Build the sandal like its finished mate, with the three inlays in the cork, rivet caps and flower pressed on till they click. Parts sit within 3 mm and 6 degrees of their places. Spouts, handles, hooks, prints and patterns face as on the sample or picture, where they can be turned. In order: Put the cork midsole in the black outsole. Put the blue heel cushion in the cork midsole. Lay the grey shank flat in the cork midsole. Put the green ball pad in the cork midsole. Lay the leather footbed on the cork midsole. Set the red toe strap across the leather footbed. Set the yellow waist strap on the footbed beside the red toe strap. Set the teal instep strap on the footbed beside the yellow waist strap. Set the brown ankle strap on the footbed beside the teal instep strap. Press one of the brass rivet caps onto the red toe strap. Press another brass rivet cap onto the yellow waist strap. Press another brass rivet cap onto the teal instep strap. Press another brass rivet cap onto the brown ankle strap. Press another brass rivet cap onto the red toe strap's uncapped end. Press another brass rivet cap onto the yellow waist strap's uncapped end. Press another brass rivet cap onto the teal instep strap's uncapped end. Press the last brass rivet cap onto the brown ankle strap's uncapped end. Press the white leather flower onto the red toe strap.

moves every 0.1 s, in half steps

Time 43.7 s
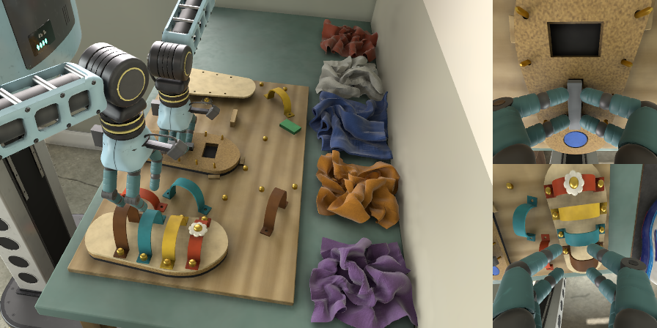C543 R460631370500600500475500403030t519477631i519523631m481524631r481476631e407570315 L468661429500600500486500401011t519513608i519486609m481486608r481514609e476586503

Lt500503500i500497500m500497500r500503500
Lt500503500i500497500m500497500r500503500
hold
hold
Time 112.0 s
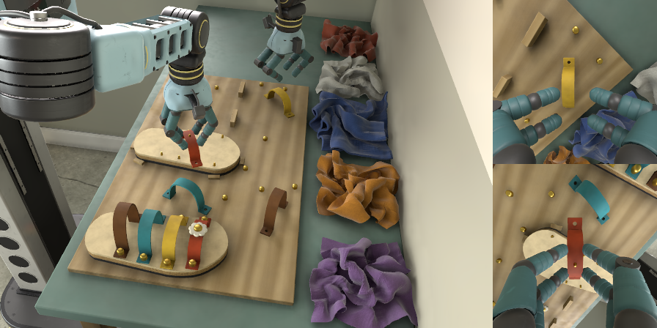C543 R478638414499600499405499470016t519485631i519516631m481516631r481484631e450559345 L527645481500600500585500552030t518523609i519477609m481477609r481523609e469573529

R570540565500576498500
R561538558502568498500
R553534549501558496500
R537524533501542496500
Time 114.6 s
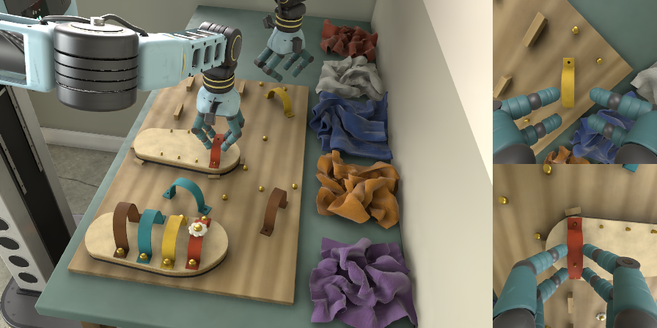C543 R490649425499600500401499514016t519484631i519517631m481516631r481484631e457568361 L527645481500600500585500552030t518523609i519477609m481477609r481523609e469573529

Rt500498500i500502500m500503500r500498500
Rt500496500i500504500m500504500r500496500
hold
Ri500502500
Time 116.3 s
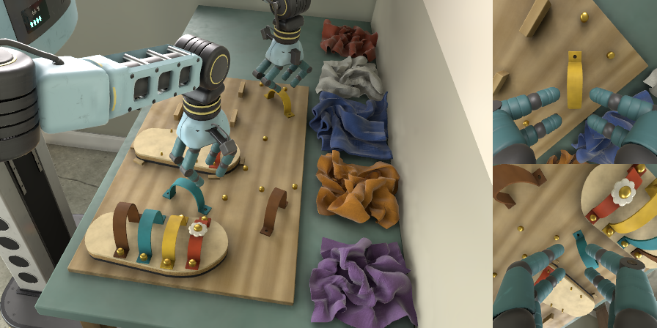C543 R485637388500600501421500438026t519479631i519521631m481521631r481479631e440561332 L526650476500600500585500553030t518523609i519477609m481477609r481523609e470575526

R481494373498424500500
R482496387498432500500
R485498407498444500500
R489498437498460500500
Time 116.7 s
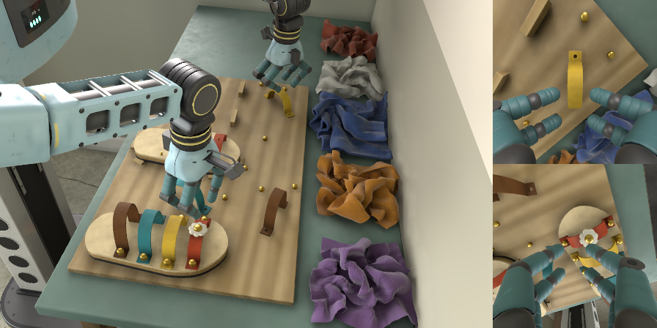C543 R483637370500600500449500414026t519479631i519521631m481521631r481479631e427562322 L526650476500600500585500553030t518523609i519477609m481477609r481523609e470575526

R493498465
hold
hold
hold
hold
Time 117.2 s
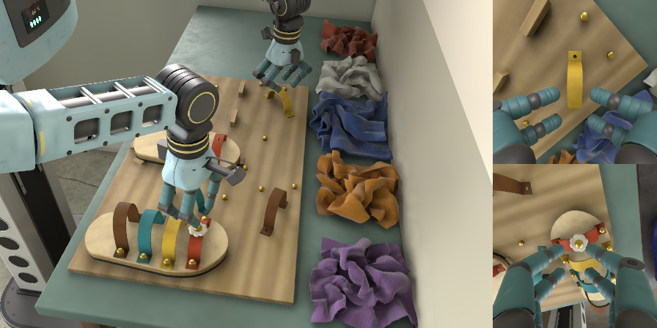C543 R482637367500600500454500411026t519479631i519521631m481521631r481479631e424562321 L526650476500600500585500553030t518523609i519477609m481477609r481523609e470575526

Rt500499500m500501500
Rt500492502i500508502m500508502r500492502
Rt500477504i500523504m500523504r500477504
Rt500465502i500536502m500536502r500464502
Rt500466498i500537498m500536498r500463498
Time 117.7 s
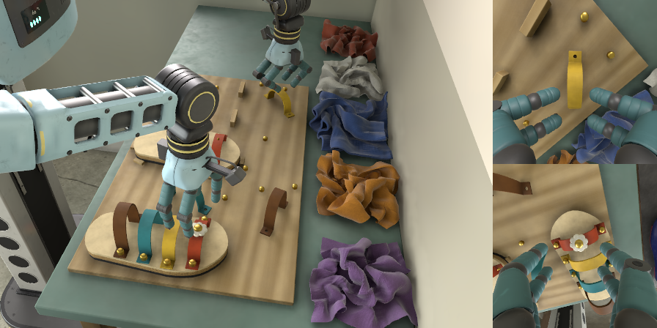C543 R482637367500600500454499411080t519450635i519547635m481547635r481453635e424562321 L526650476500600500585500553030t518523609i519477609m481477609r481523609e470575526

Rt500477496m500525496
hold
Rm500506498
hold
Rt500507500i500494500m500494500r500506500 L496500501
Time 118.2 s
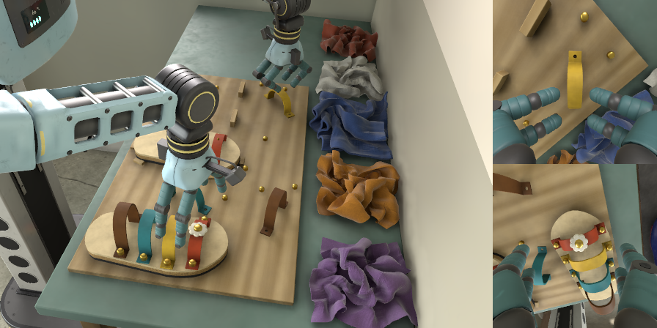C543 R482637367500600500454499411112t519434631i519565631m481565631r481435632e424562321 L526650476500600500585500553030t518523609i519477609m481477609r481523609e470575526

Rt500512500i500489500m500488500r500511500 L496508501
Rt500512500i500489500r500511500 L496518503502502500500
Rt500511499i500490499m500490499r500510499 L498524502
Rt500511498i500490499m500490499r500510499 L498528502
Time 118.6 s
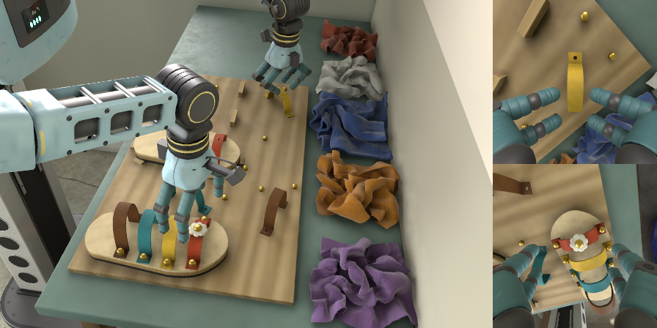C543 R482637367500600500454499411089t519448631i519554632m481553631r481446632e424562321 L526652477500600500585500553030t518523609i519477609m481477609r481523609e470576525

Rt500512492i500490498m500489496r500510498 L498526500500500500500
Rt500515485i500489491m500488489r500511491 L498524500
Rt500516483i500486485m500483483r500514485 L498520500
Rt500512487i500484483m500485484r500516483 L498514500
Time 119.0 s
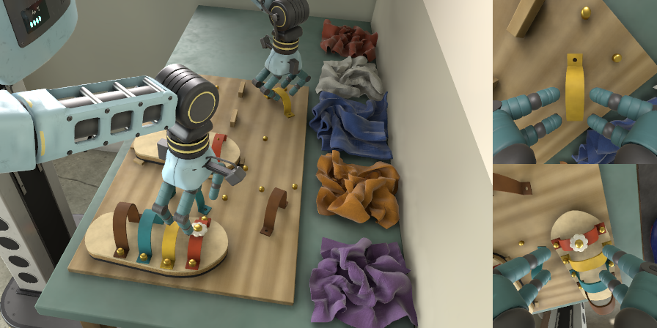C543 R482637367500600500454499411056t519467617i519539624m481538622r481461624e424562321 L526656477500600501585500553030t518523609i519477609m481477609r481523609e470578524

Rt500509492i500487487m500488488r500513487 L498508500
Rt500503497i500490490m500491492r500509490
Rt500503498i500497496m500497497r500506494
Ri500498497m500498498r500502497
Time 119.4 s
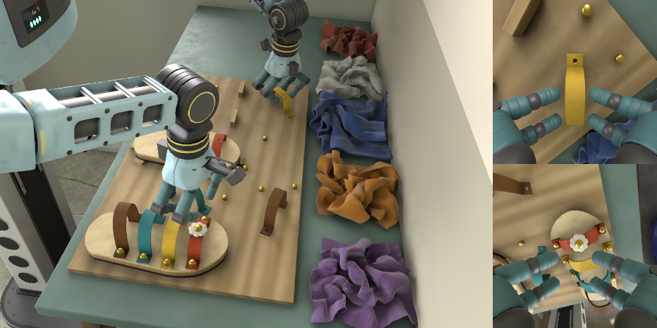C543 R482637367500600500454499411034t519475610i519526610m481525610r481475610e424562321 L526657477500600501585500553030t518523609i519477609m481477609r481523609e470579524

Rt500500499i500499500r500501500
Rt500502499i500496498m500496498r500503499 Lt500499500i500501500m500501500r500499500
Ri500498499m500499499r500502499 Lt500489500i500511500m500511500r500489500
Rt500503499i500496498m500497499r500505498 Lt500498499i500503499m500503499r500497499
Rt500499501i500499500m500501500r500499500 Lt500496500i500505500m500504500r500495500
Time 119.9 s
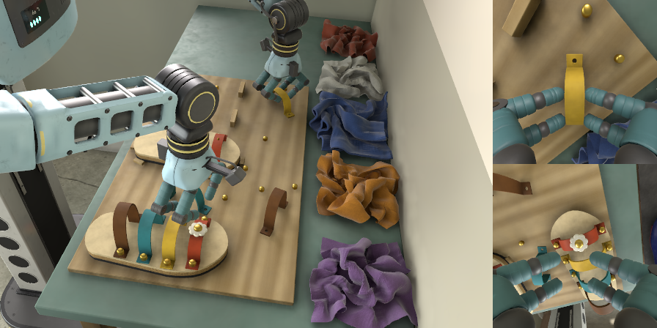C543 R482637367500600500454499411029t519478608i519523609m481523609r481478609e424562321 L526657477500600500585500553019t518517609i519482609m481482609r481517609e470579524

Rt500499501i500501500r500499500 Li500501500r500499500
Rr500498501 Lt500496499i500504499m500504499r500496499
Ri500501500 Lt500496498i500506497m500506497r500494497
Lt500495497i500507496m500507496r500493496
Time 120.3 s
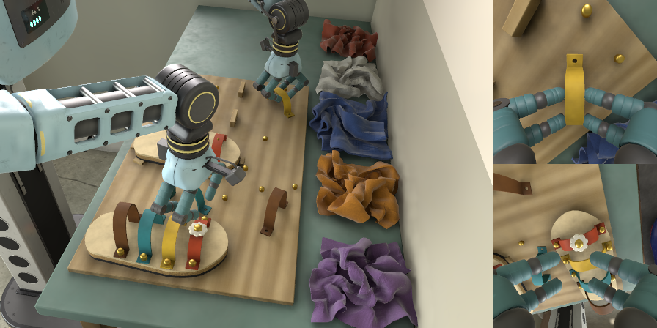C543 R482637367500600500454499411030t519477609i519523609m481524609r481477609e424562321 L526657477500600500585500553016t518516609i519483609m481483609r481516609e470579524

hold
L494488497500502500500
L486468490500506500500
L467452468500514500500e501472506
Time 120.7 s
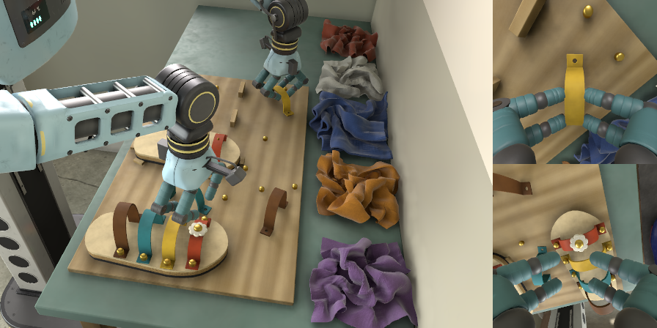C543 R482637367500600500454499411030t519477609i519523609m481524609r481477609e424562321 L525655475500600500586500551016t518515609i519484609m481484608r481516609e470578525

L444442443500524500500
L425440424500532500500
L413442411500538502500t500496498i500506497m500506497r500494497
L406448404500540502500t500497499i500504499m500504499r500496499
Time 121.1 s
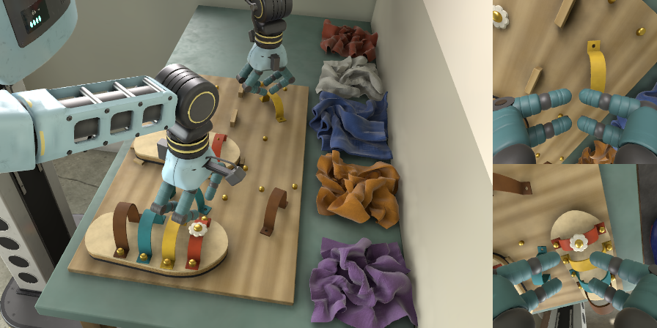C543 R482637367500600500454499411030t519477609i519523609m481524609r481477609e424562321 L514645463501600501594499535006t518511607i519489606m481489605r481510606e471573525

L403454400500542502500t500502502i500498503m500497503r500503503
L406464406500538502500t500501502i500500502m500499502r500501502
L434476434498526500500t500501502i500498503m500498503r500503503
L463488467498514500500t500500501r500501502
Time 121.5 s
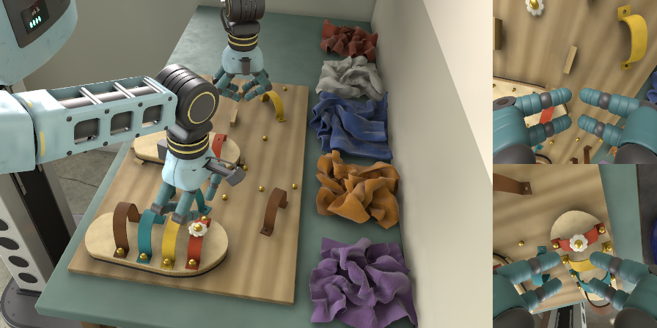C543 R482637367500600500454500411030t519477609i519523609m481524609r481477609e424562321 L501640449501600501599499517007t518512608i519489608m481488608r481511608e473571520

hold
hold
hold
L515504520500494500500t500505500i500495500m500495500r500505500
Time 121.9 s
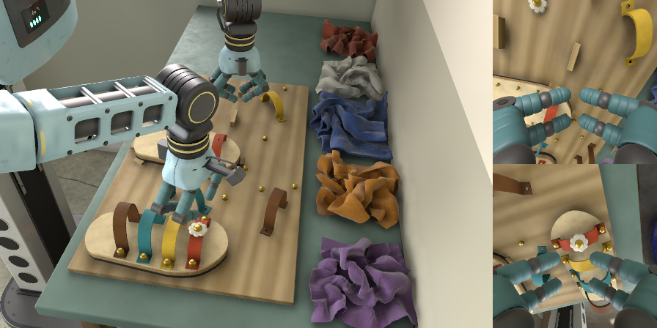C543 R482637367500600500454499411030t519477609i519523609m481524609r481477609e424562321 L500640449500600500599500516008t518512609i519488609m481488609r481512609e473571519

L534512540500486500500t500511500i500488500m500489500r500511500
L558522567500478500500
L574530585500472500500i500493500
L582536594500468500500m500497500
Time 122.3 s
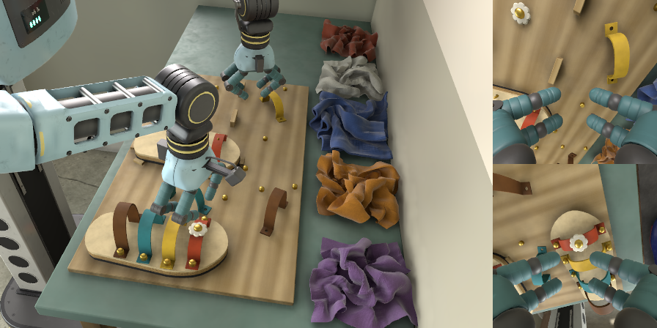C543 R482637367500600500454500411030t519477609i519523609m481524609r481477609e424562321 L510644459500600500596500528029t518523609i519477609m481478609r481522609e472572523

L579538590500468500500
L567534576500474500500
L553526559500480498500
L532516538500486498500
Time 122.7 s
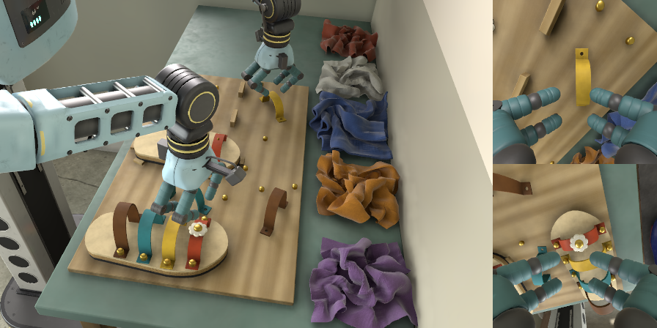C543 R482637367500600500454500411030t519477609i519523609m481524609r481477609e424562321 L520649471499600500591501541030t518523609i519477609m481477609r481523609e470575526

L515508520
hold
hold
hold
L498508500
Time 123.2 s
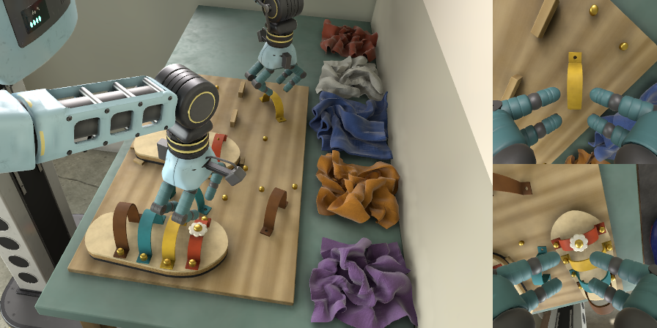C543 R482637367500600500454500411030t519477609i519523609m481524609r481477609e424562321 L522650472500600500590500543030t518523609i519477609m481477609r481523609e470575526

L498516500502502500500
L498524500
L498526500
L498526500
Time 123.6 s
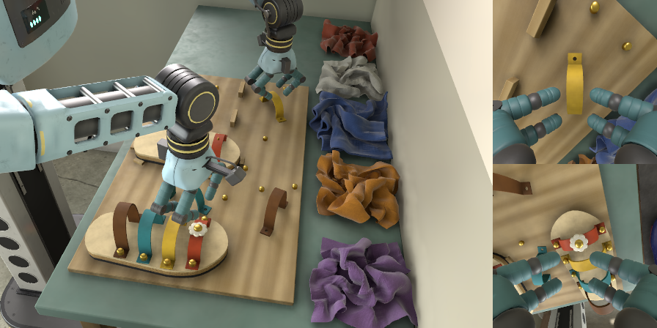C543 R482637367500600500454499411030t519477609i519523609m481524609r481477609e424562321 L522653472500600500591500542030t518523609i519477609m481477609r481523609e470577525

L498524500
L498520502
L498516502
hold
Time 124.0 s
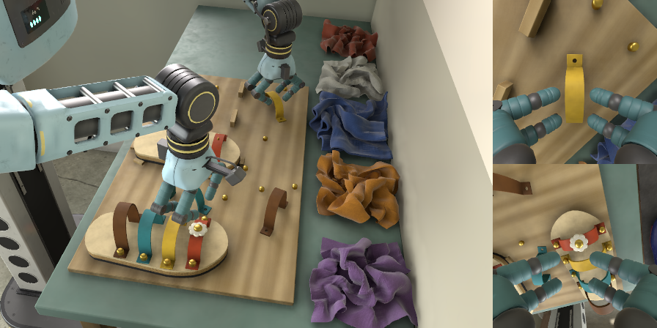C543 R482637367500600500454499411030t519477609i519523609m481524609r481477609e424562321 L522657472500600501591500542030t518523609i519477609m481477609r481523609e470578524

L498504500
hold
hold
hold
Lt500489500i500511500m500511500r500489500
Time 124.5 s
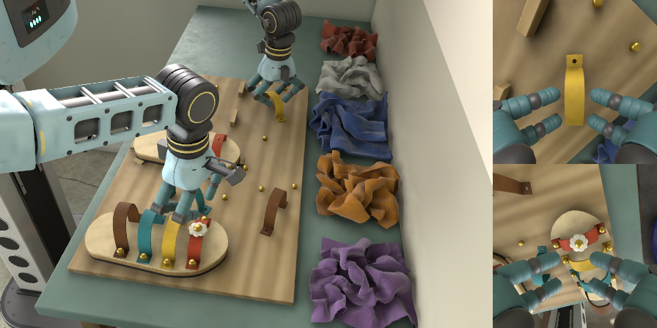C543 R482637367500600500454499411030t519477609i519523609m481524609r481477609e424562321 L522658472500600500591500542030t518523609i519477609m481477609r481523609e470579524

Lt500499500i500503499m500502499r500497499
Lt500497500i500504500m500504500r500496500
Lt500495500i500505500m500505500r500495500
Lt500495500i500505500m500505500r500495500
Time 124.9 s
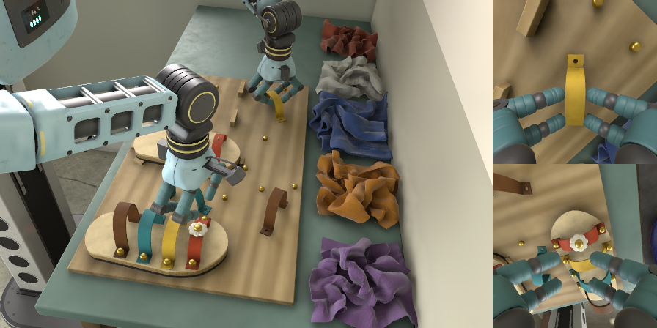C543 R482637367500600500454499411030t519477609i519523609m481524609r481477609e424562321 L522657472500600500591500542019t518518609i519483609m481483609r481517609e470579524

Lt500499500i500501500m500501500r500499500
Lt500499498i500503497m500502497r500497497
Lt500497497i500506496m500505496r500495496
Lt500496497i500507495m500507496r500493495
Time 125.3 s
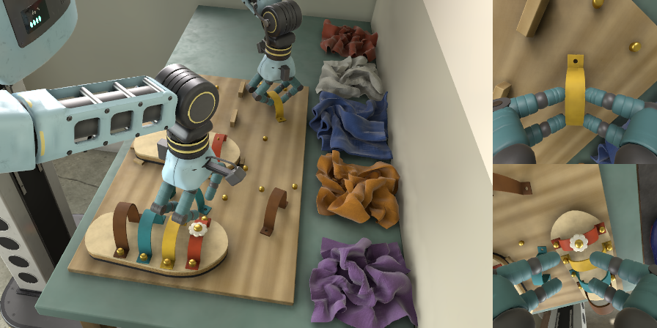C543 R482637367500600500454499411030t519477609i519523609m481524609r481477609e424562321 L522657472500600500591500542017t518516609i519484609m481483609r481516609e470579524

hold
L495488497
L491472493500504500500
L475456477500510500500
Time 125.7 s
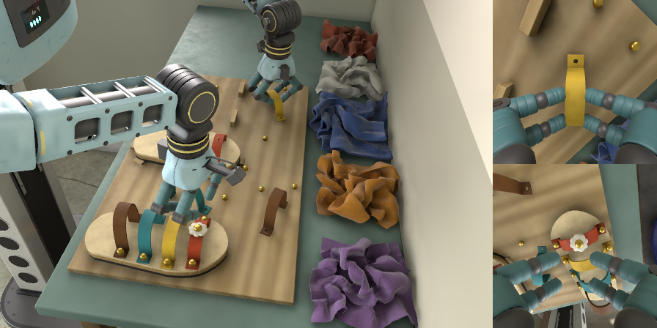C543 R482637367500600500454499411030t519477609i519523609m481524609r481477609e424562321 L521656472500600500591500542016t518516608i519484609m481484608r481516609e470578524

L453446454500520500500
L434442432500526500500
L422440418500532500500
L415444411500534500500e513476474
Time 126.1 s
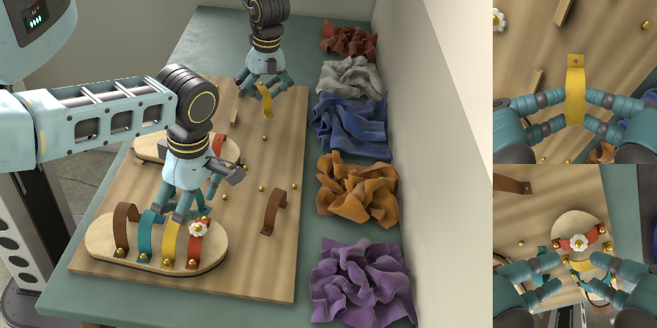C543 R482637367500600500454499411030t519477609i519523609m481524609r481477609e424562321 L513647463501600500595499530016t518516608i519484609m481484608r481516609e471574524

L410450407500536502500e515478464
L408460406500534502500e518480453
L406470404498534502500
L406480404498534502500
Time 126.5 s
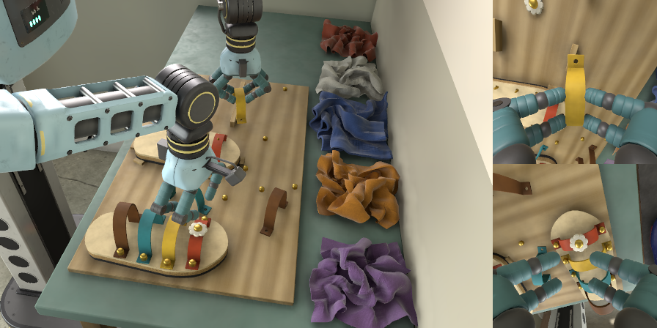C543 R482637367500600500454499411030t519477609i519523609m481524609r481477609e424562321 L499640447501600501599499511016t518516608i519484609m481484608r481516609e474571518

L406490402498536500500
L411506409500534500500
L423526424500530500500
L444542445498524502500
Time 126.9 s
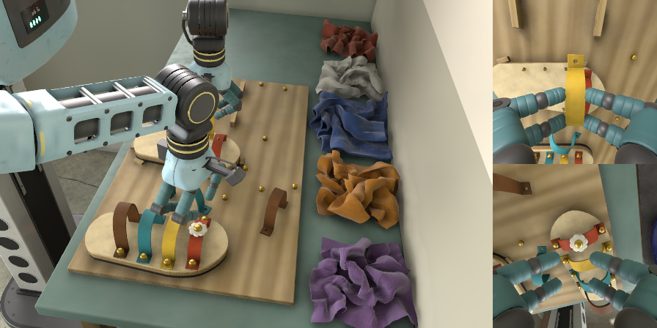C543 R482637367500600500454499411030t519477609i519523609m481524609r481477609e424562321 L485641432501600501600499492016t518516608i519484609m481484608r481516609e476572506

L467552468
L484546488
hold
hold
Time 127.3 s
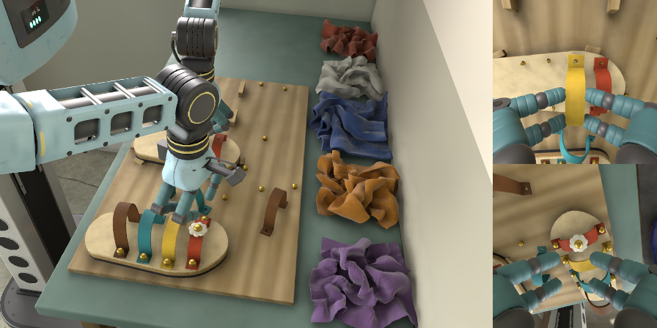C543 R482637367500600500454500411030t519477609i519523609m481524609r481477609e424562321 L481648428499600500599501486016t518516608i519484609m481484608r481516609e476576502

L498504502500500498500
hold
hold
L498502502502498500500
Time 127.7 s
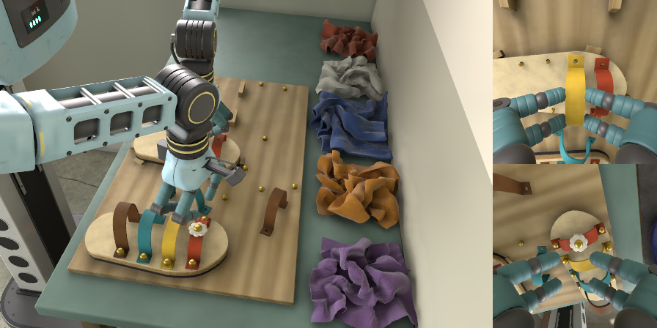C543 R482637367500600500454500411030t519477609i519523609m481524609r481477609e424562321 L481649428500600500599500486016t518516608i519484609m481484608r481516609e476576502

L498506502
L498508502502496500500
L498510502502498500500
L498510502
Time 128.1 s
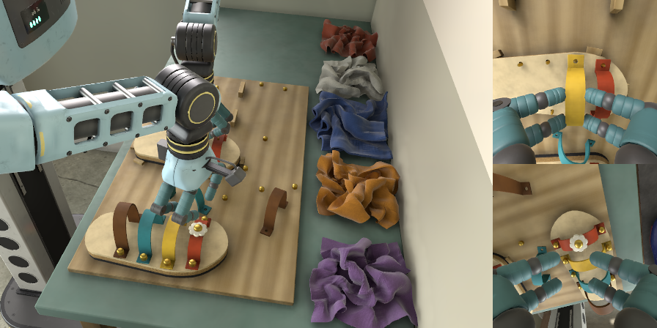C543 R482637367500600500454500411030t519477609i519523609m481524609r481477609e424562321 L481650428500600501599500487016t518516608i519484609m481484608r481516609e476577501

L498512502
L498510502
L498510502
hold
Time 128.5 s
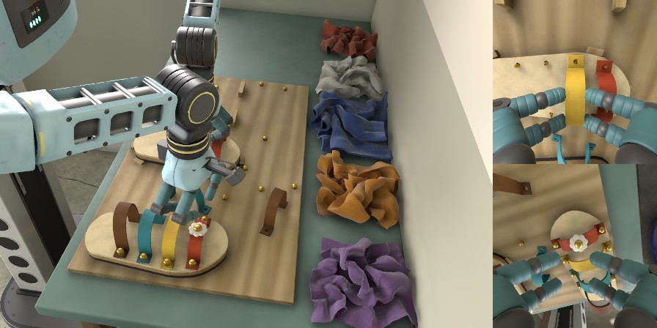C543 R482637367500600500454500411030t519477609i519523609m481524609r481477609e424562321 L481652428500600502599500487016t518516608i519484609m481484608r481516609e476577501

hold
hold
L498500502
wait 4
L499498504
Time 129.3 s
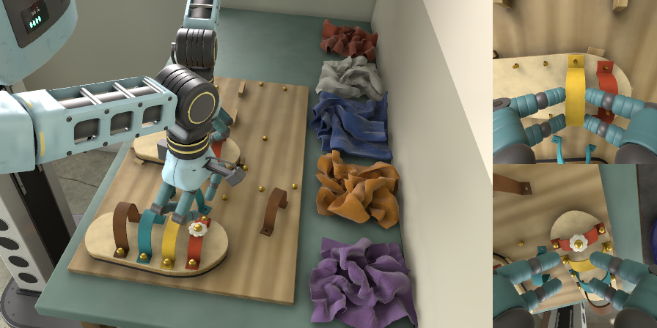C543 R482637367500600500454500411030t519477609i519523609m481524609r481477609e424562321 L481652428500600502599500487016t518516608i519484609m481484608r481516609e476578501

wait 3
L498500502t500498499i500503498m500503498r500497498
Lt500500499i500500499m500499500r500500501
Lt500502500i500498500m500498500r500502500
Lt500504500i500496500m500496500r500504500
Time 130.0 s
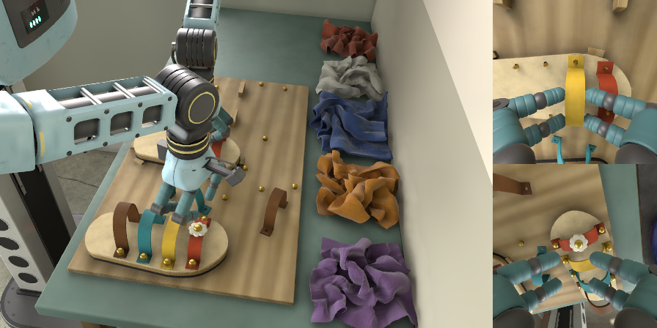C543 R482637367500600500454500411030t519477609i519523609m481524609r481477609e424562321 L481652428500600502599500487019t518518609i519482609m481482609r481517609e476578501

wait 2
Li500498500r500502500
Lt500501500
R496502513 L501488506
R490508532 L506472513
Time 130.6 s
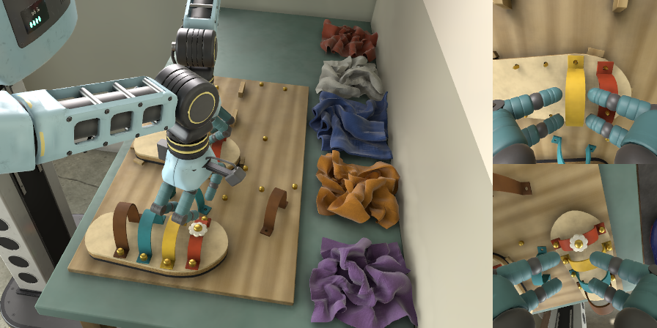C543 R482637367500600500454500411030t519477609i519523609m481524609r481477609e424562321 L481652428500600502599500487026t518521609i519479609m481479609r481521609e476578501

R484516557 L523462535
R477526584 L546466568
R475534598 L566474596
R474538601 L578482614
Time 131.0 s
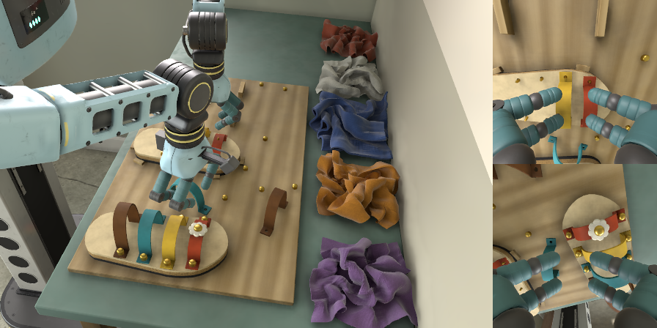C543 R480641378500600499454499411030t519477609i519523609m481524609r481477609e430563324 L487647437500600502599500487026t518521609i519479609m481479609r481521609e475574510

R476536590 L583488620498500500500
R480530571 L583494622e475484582
R485522551e532508528 L583500622
R490512530e518500516 L583506620
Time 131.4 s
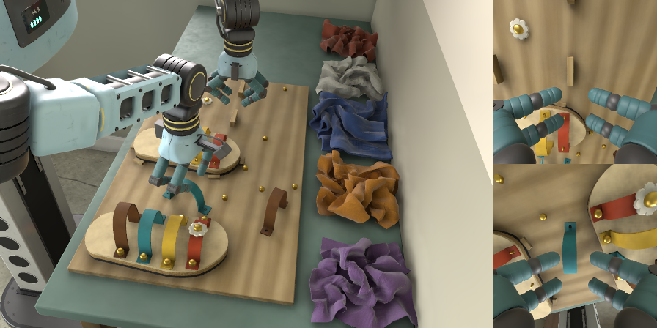C543 R476646391500600499454499411030t519477609i519523609m481524609r481477609e438566330 L501646456500600500599500487026t518521609i519479609m481479609r481521609e471572524

L585514619
L583522620500502498500
L583530620
L581536618
